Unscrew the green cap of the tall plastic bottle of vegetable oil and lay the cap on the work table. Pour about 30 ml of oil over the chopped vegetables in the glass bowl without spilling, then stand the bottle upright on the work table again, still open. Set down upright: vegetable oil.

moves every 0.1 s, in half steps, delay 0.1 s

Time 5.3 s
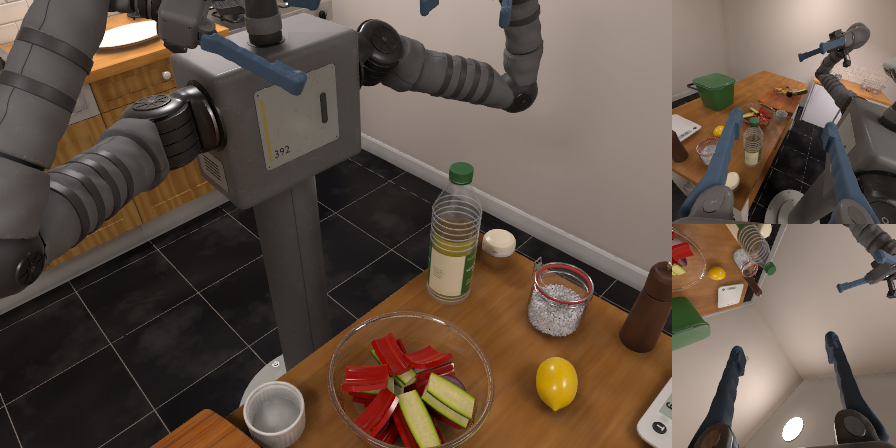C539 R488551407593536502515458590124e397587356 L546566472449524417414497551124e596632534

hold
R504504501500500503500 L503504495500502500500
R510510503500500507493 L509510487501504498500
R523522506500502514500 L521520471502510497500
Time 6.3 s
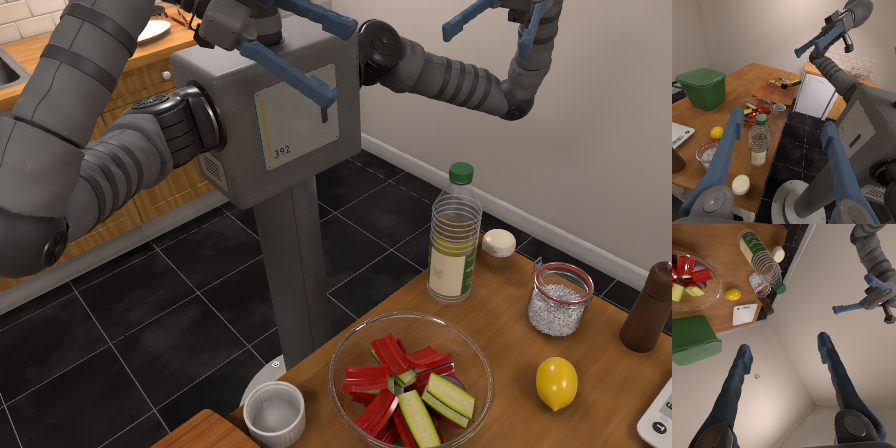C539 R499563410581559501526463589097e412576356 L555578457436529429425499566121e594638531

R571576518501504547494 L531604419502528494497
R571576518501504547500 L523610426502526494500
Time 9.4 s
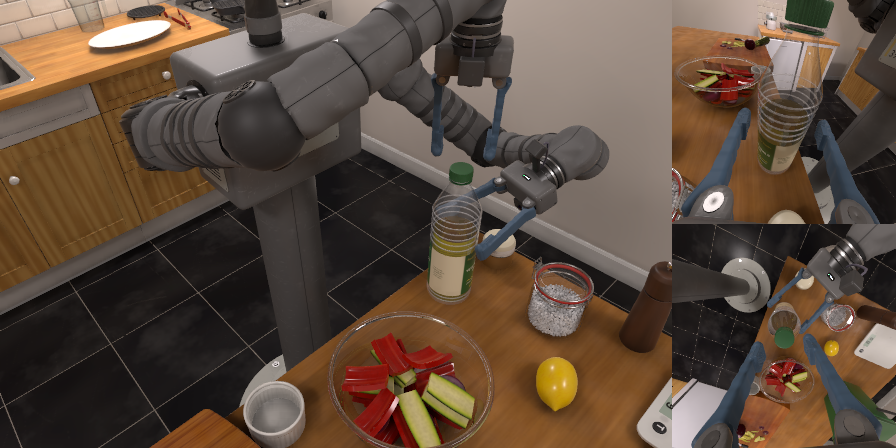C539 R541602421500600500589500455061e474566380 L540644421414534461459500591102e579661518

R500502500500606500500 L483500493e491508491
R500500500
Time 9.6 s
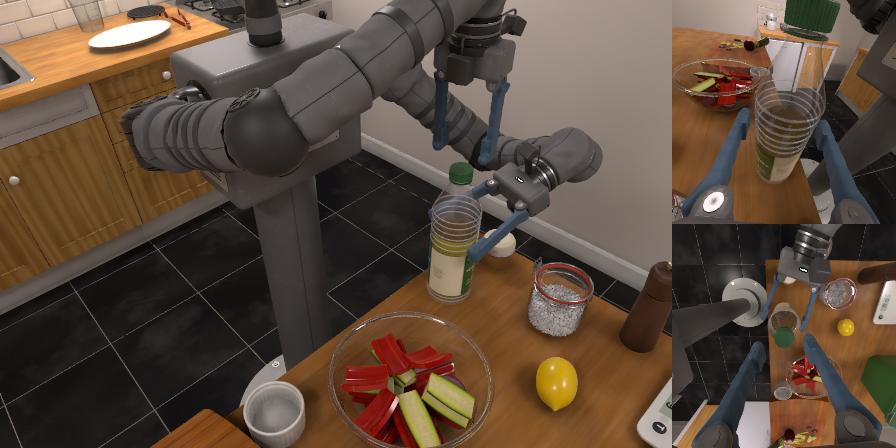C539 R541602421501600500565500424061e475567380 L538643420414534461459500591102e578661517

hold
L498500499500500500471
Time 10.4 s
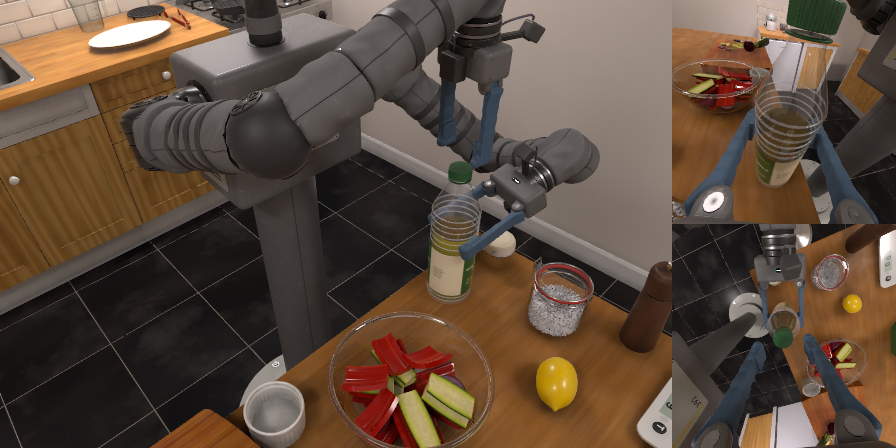C539 R541602421500600500551500414061e475568380 L537643420414534461459500591076e578662516

hold
hold
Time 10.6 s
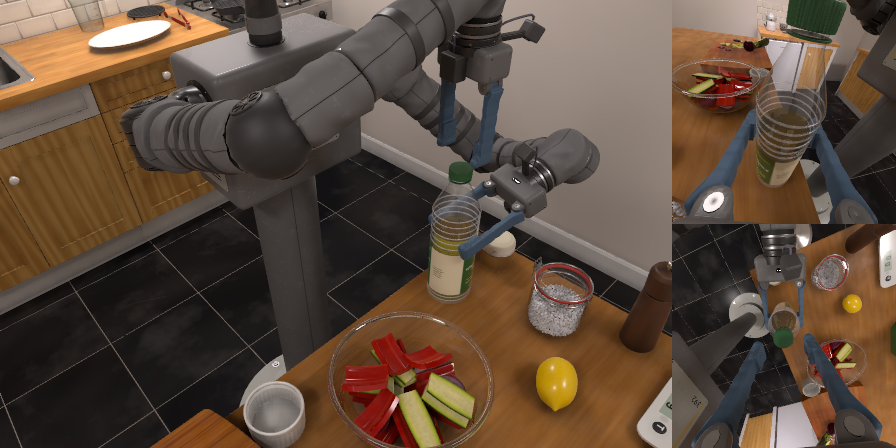C539 R541602421500600500551500414061e475568380 L537643420414534461459500591075e578662516

hold
R501512498
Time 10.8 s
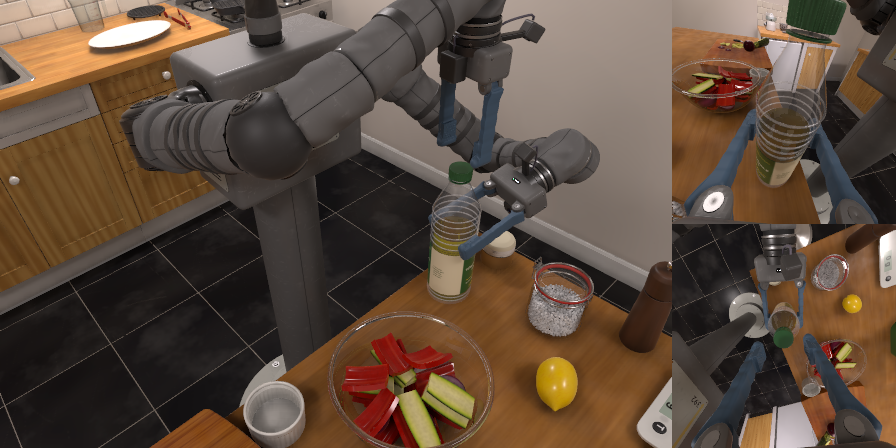C539 R541602421500600500551500414061e475568380 L537643420414534461459500591075e578662516

R501526498500500500493
R503542500
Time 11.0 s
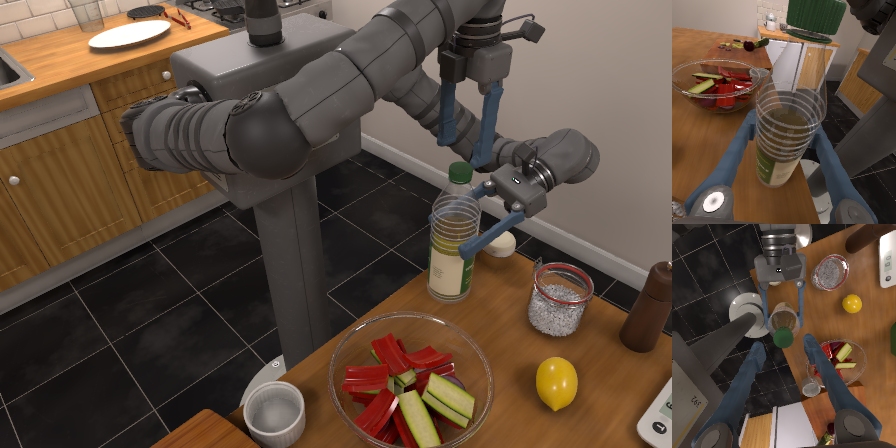C539 R541602421501600500551500414061e475569379 L537643420414534461459500591075e578662516

R503550500500500500489
R502546501
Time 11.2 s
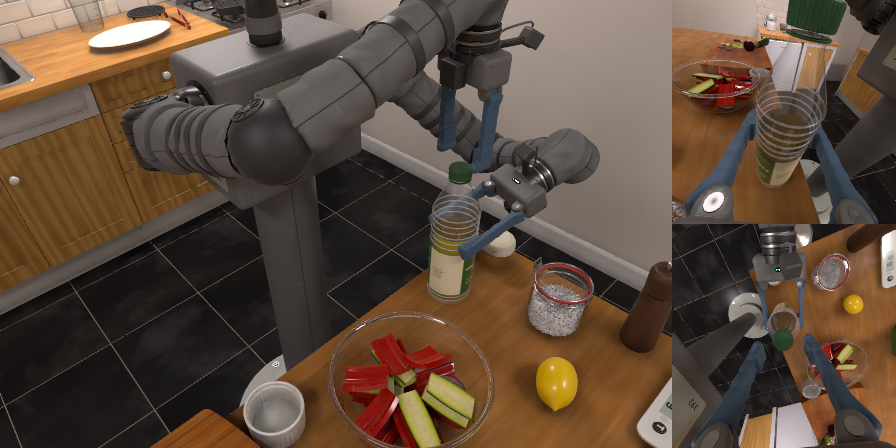C539 R541606421500600500551500414061e475572378 L537643420414534461459500591075e578662516

R500538500
R500524500
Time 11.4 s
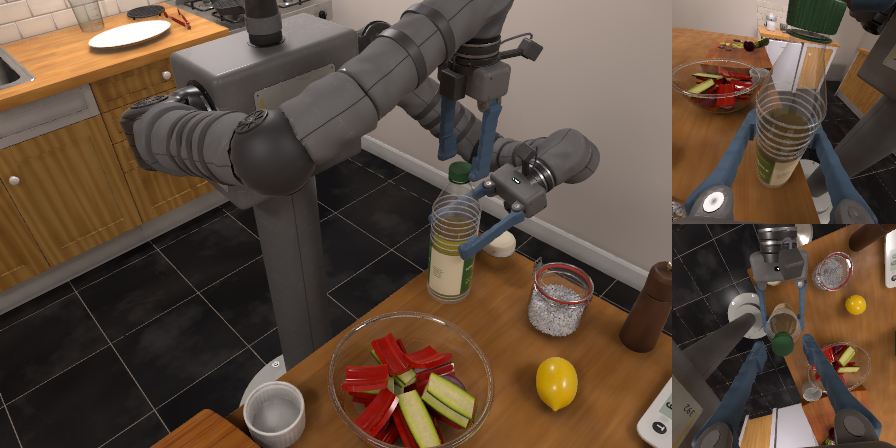C539 R541610421501600500551500414050e476574378 L537643420414534461459500591075e578662516

hold
hold
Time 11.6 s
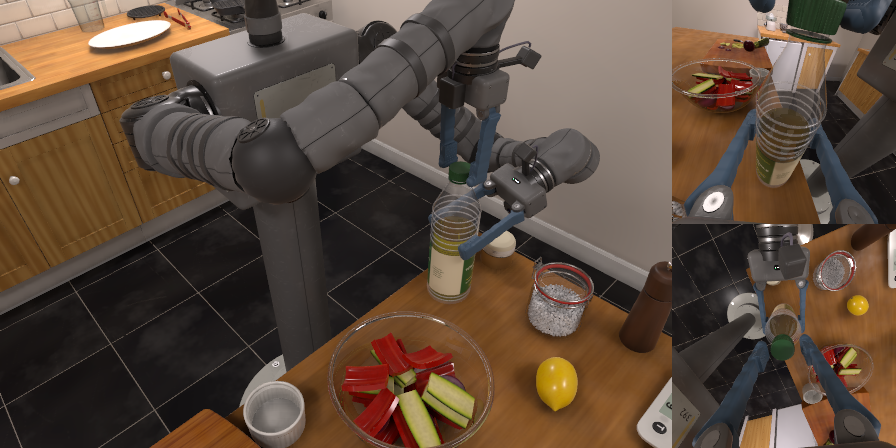C539 R541612421500600500551500414050e476575377 L537643420414534461459500591075e578662516

R500502500500500500478
hold
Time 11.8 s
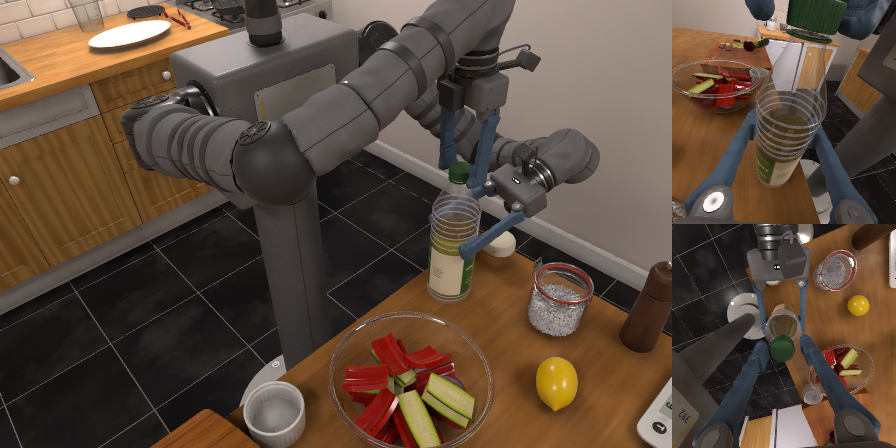C539 R541612421500600500551500414045e476576377 L537643420414534461459500591075e578662516

hold
hold
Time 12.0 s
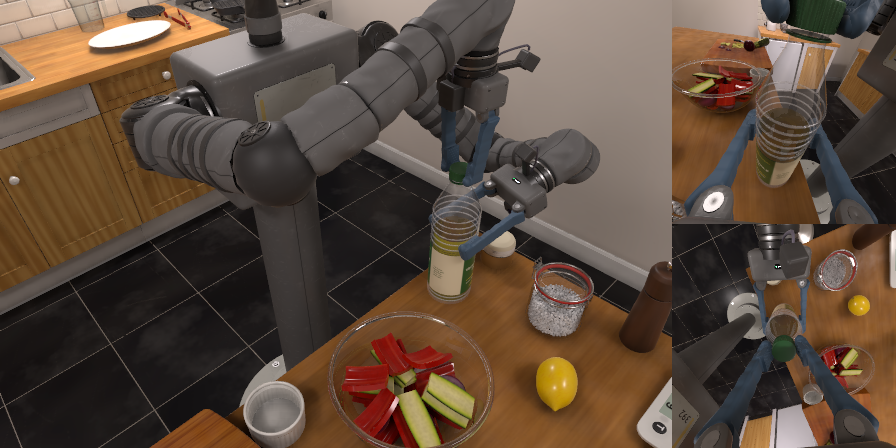C539 R541612421500600500551500414034e476576377 L537644419414534461459499591075e578662516

hold
R500498500500500500492
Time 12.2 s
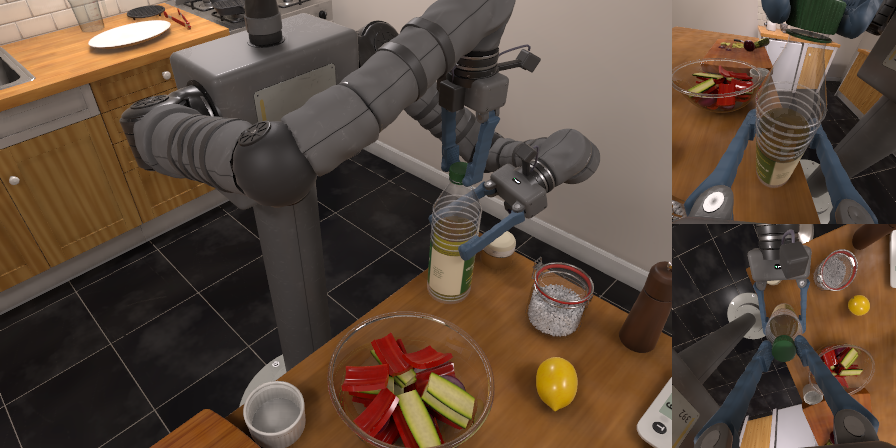C539 R541612421500600500551500414034e476576377 L537644419414534461459499591075e578662516

hold
hold
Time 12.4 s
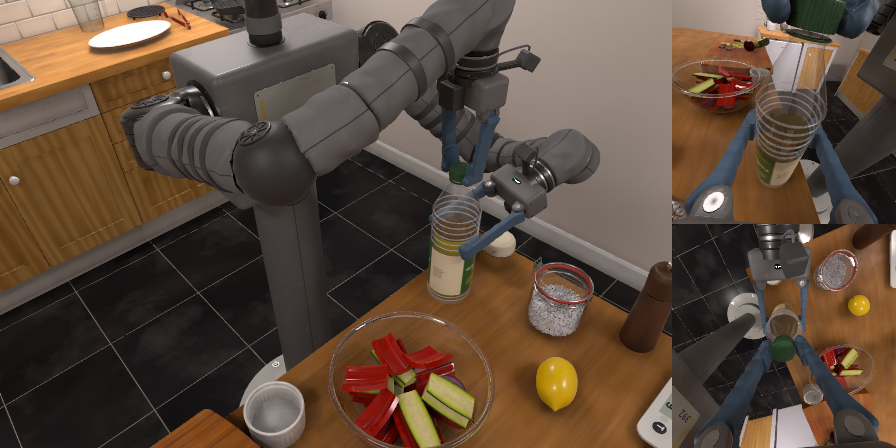C539 R541612421500600500551500414034e476576377 L537644419414534461459499591075e578662516

R500498500500478500500
R500498500500452500500
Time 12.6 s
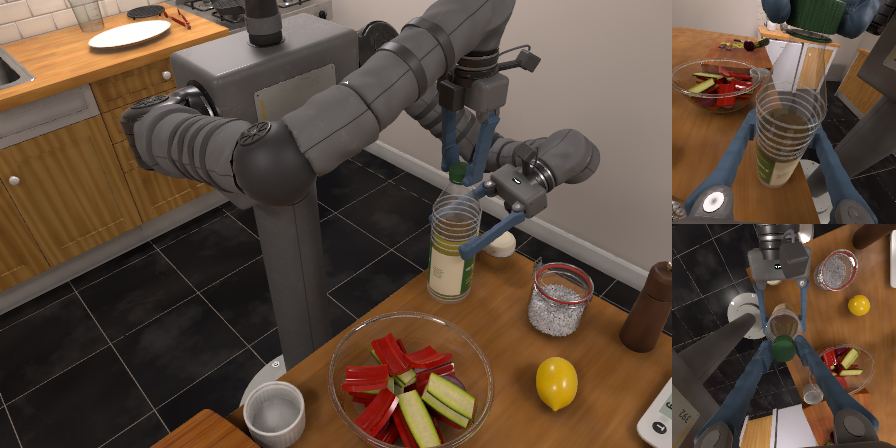C539 R541612421500600500551500414034e476575377 L537644419414534461459499591075e578662516

R500498500500414500500
R501498498500382500500
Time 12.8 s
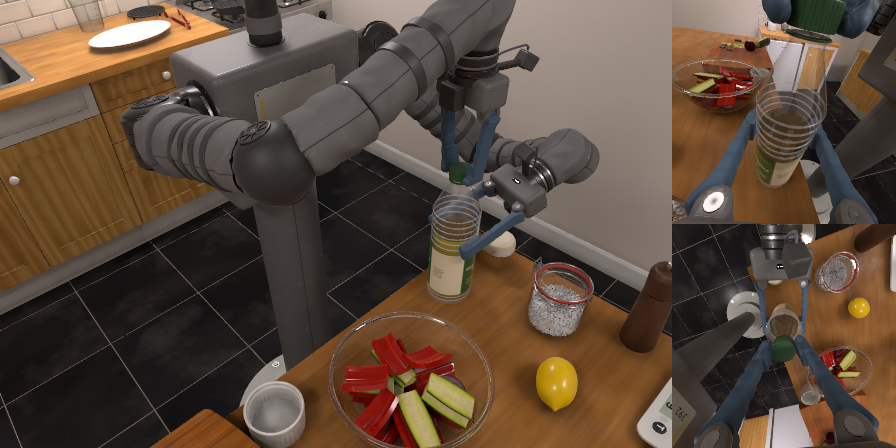C539 R541612421500600500561500420034e475574377 L537643419415534460458499591075e578662517

R501498498500364500500
R501498498500354500500e488468504
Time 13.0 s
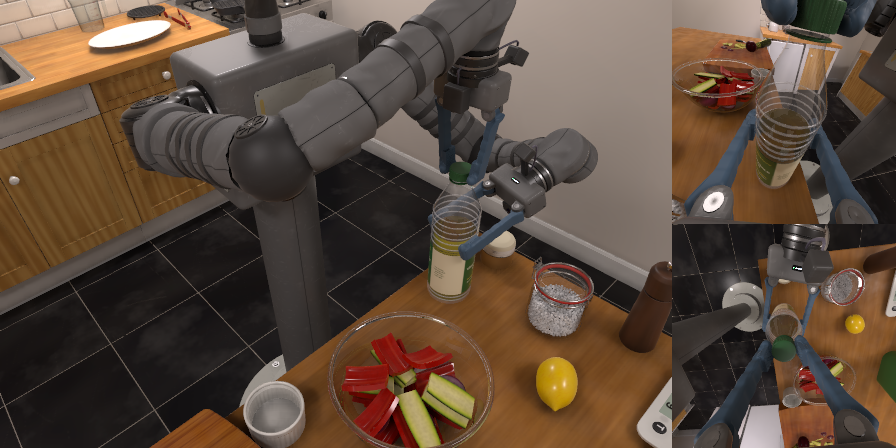C539 R541612421500600500582500443034e474572377 L537643419415534460457499590075e578662517

R501498498500354500500e488470504
R500498497500356500500e489472505
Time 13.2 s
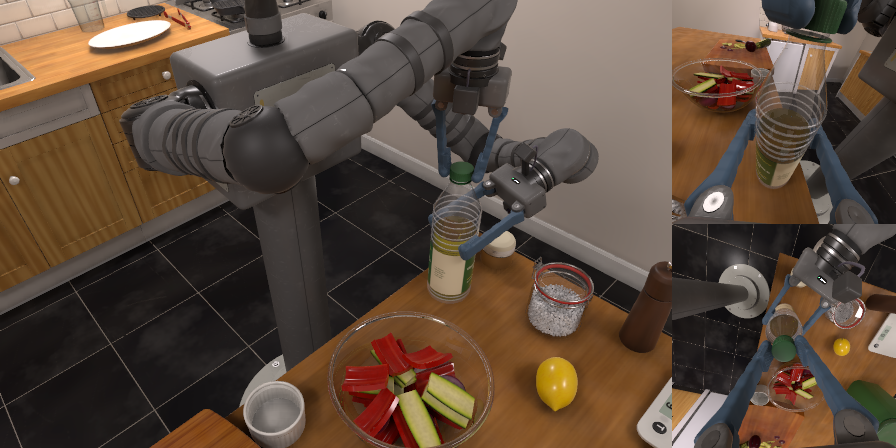C539 R541612421500600500598500480034e473569378 L537643419414534461458499591075e578662517

R500498497500356500500e489472505
R500498497498356499500
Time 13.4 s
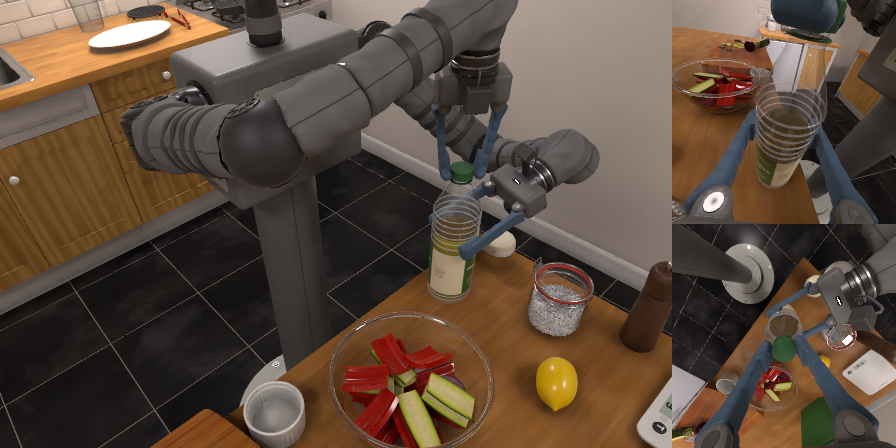C539 R541612421500600500598500519034e472567378 L537643419414534461458499591075e578662516

R500498497498354499500
R500498500500356500500
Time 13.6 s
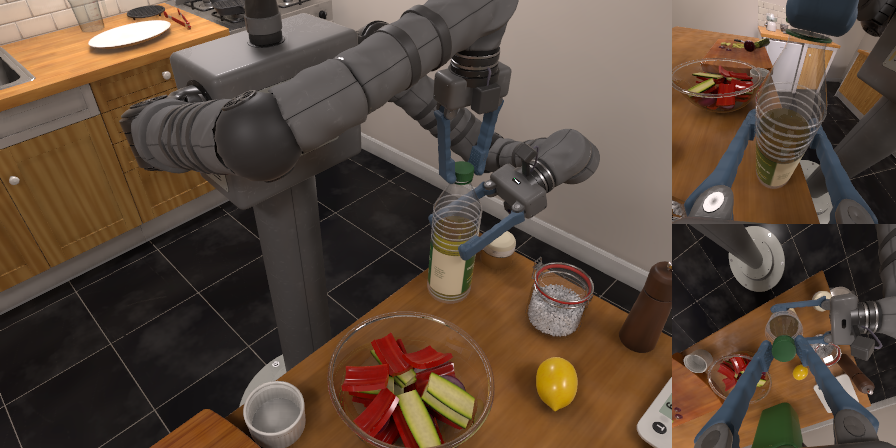C539 R541612421500600500583500555034e472565378 L537643419414534461459499591075e578662516

R501498498500356500500
R501498498500356500500
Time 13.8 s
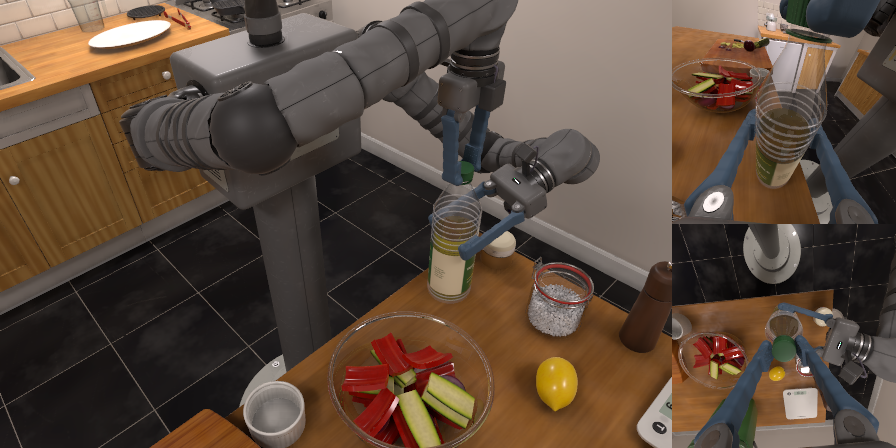C539 R541612421500600500556500583034e471563379 L537643419414534461459499591075e578662516

R501498498500354500500e494480505
R501498498500354500500
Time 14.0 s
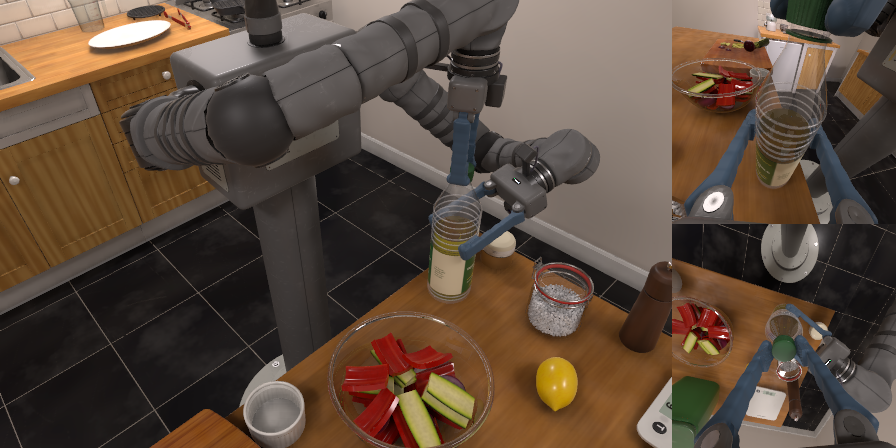C539 R541612421500600500520500598034e470561379 L537643420414534461459499591075e578662516

R501498498500354500500
R500498500500356500500
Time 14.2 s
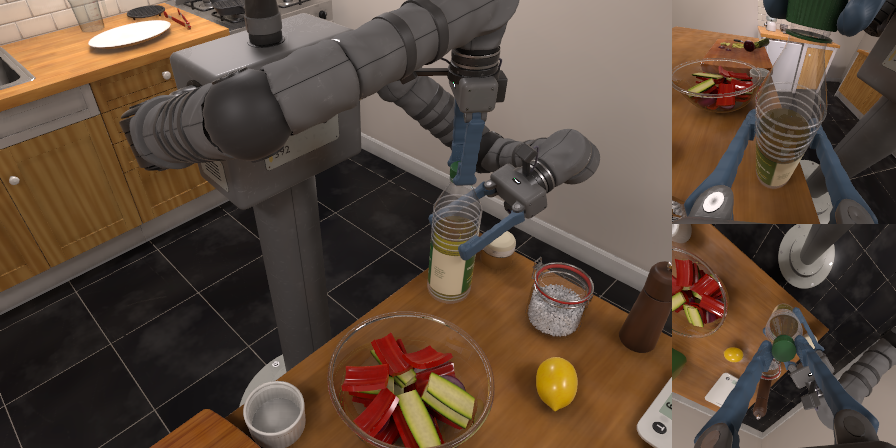C539 R541612421500600500480500598034e470560380 L537643420414534461459499591075e578662516

R500498500500356500500
R500498500500356500500
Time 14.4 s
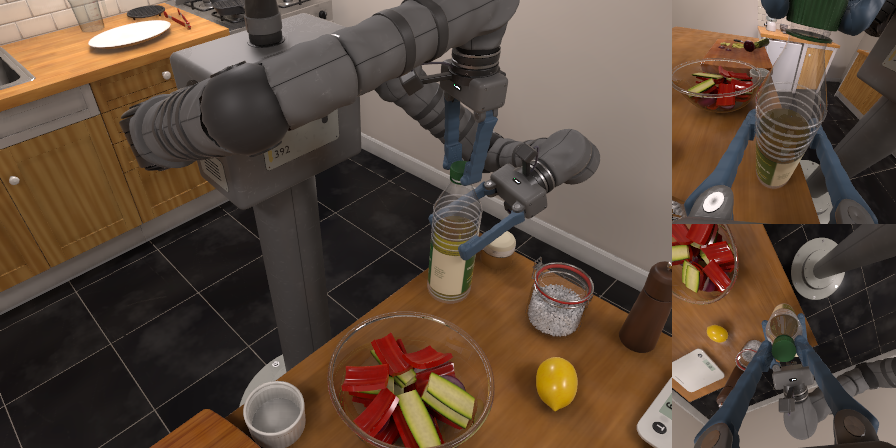C539 R541612421500600500444500583034e469558380 L537643420414534461459499591075e578662516

R500498500500356500500
R501498498500356500500e495490504
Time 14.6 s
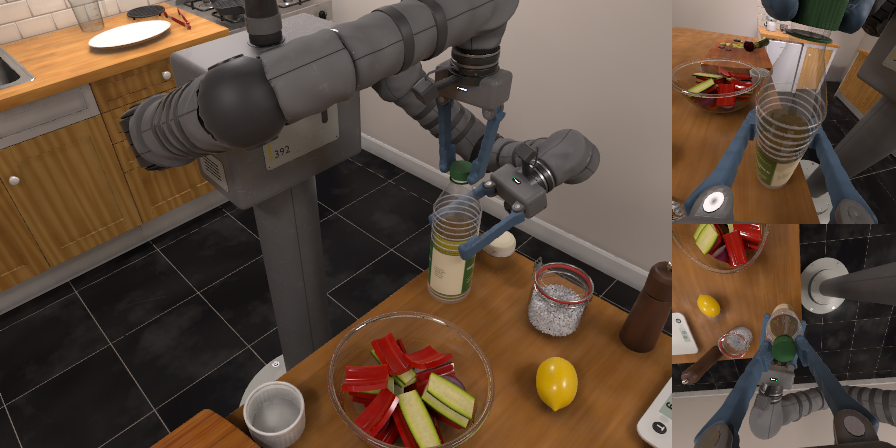C539 R541611421500600500416500555034e469556381 L537644420414534461459499591075e578662516

R500498497500356500500
R500498497500356500500
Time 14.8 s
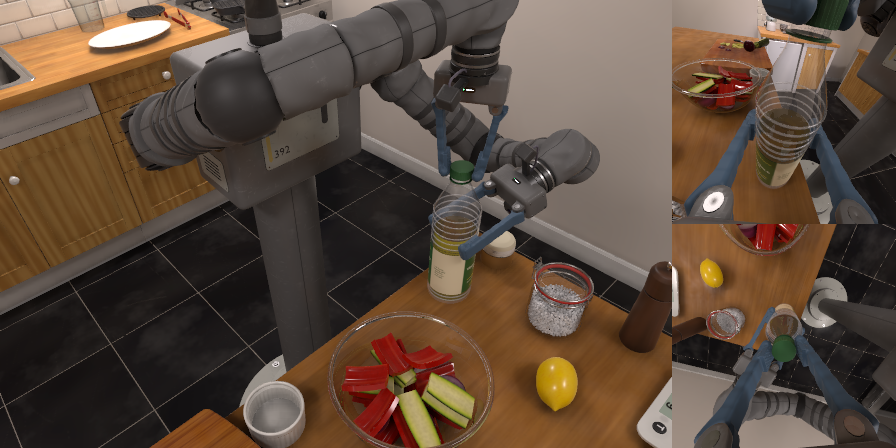C539 R541611421500600500402500518034e468556381 L537644420414534461459499591075e578662516

R498498499500356500500
R500498500500360500500
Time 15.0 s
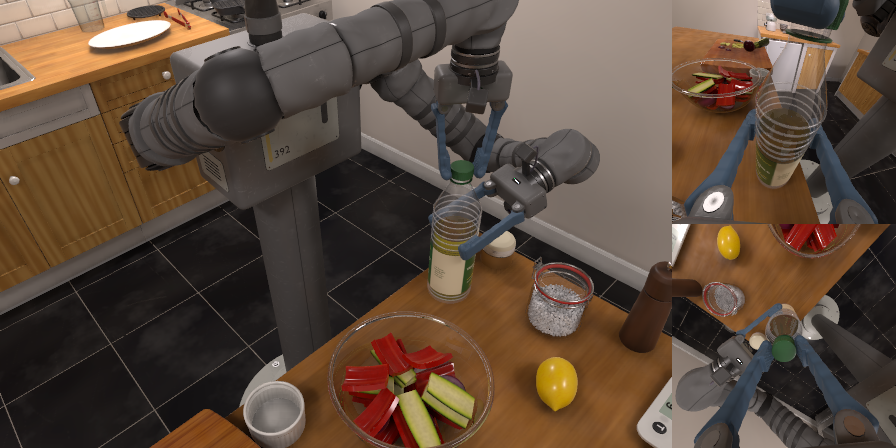C539 R541611421500600500402500479034e468555381 L537644420414534461459499591075e578662516

R500498500500378500500
R500498500500402500513
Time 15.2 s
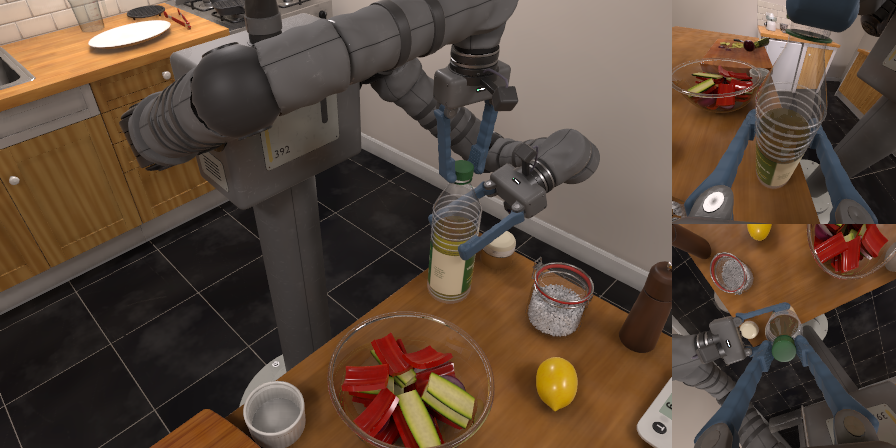C539 R541611421500600500417500444034e467554382 L537644420414534461459499591075e578662516

R500498500500438500500
hold
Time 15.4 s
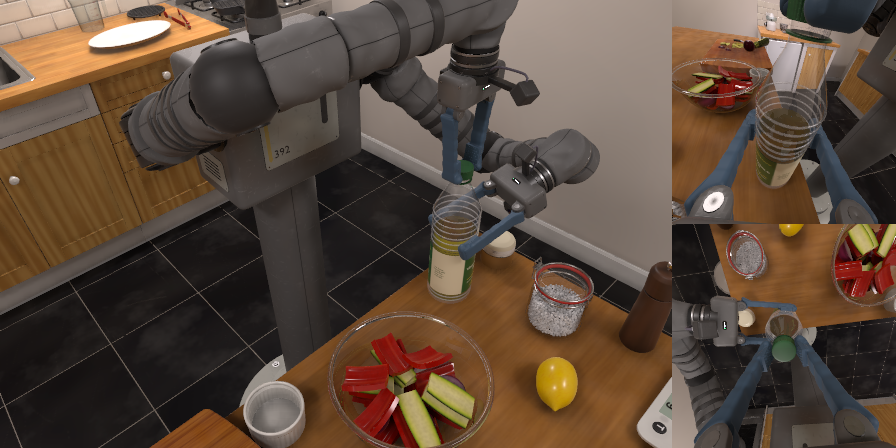C539 R541611421500600500435500424034e467553382 L537644420414534461459499591075e578662516

hold
hold
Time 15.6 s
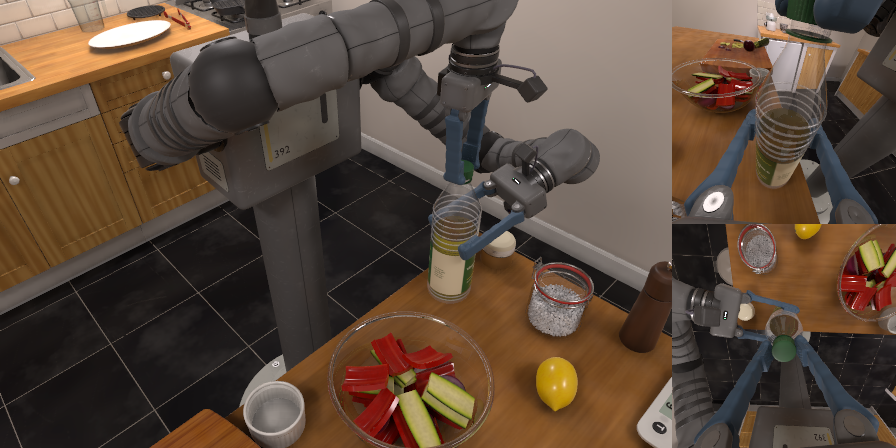C539 R541611421500600500442500419045e467553382 L537644420414534461459500591075e578662517

R500500500
R500500500500506500500
